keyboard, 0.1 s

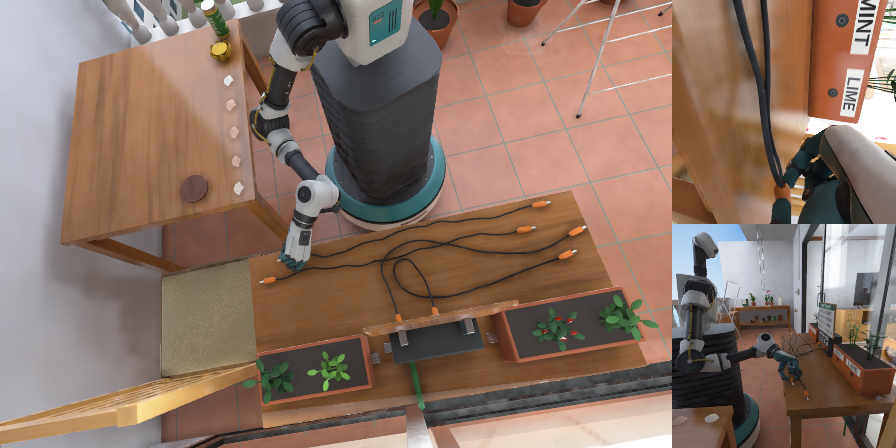R -319 995 252, -75 63 -19, 25 1 -97, 2, tips 18 34 106, 18 59 109, 7 44 63, -10 41 56, -22 41 51. Base. Camera 1020, -16 93 33, 99 17 0

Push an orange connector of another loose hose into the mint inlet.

> d4 r3 s5 q4 x2
